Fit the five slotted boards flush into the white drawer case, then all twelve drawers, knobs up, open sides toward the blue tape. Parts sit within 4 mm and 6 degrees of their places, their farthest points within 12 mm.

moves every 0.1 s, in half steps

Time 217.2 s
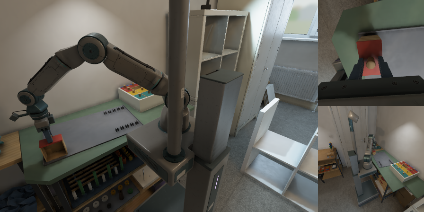C528 R363625408500600499446501584034e438521412

hold
hold
R500500500500500500466
hold
hold
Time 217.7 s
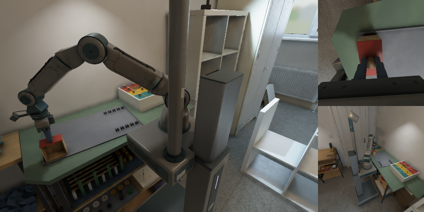C528 R363625408500600499446501584019e438521412

hold
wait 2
R500484500
R500466500
R501440502e519474496
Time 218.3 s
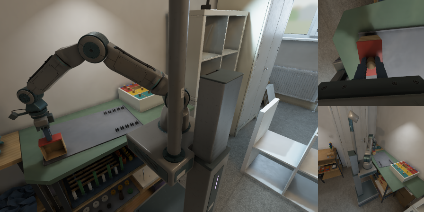C528 R363623408500600499445501584019e439519412

R504422509e527464500
R518414534e538452514
R532416564500504500500
R546426586500512500500
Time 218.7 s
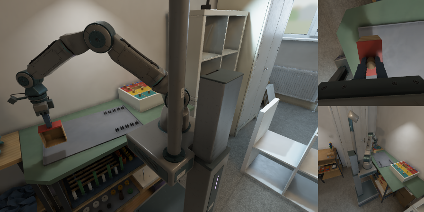C528 R366605415499600499446501584019e447510415

R552440598500520500500
R556458603500532500500
R553470603499542498500
R551480596499548498500
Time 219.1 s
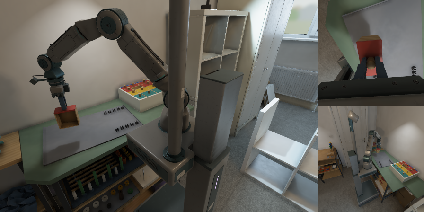C528 R377595436499600499466501594019e457500423

R548488589502552499500
R546494586502556499500
R543496585500556500500
R544498587500556500500e512494513
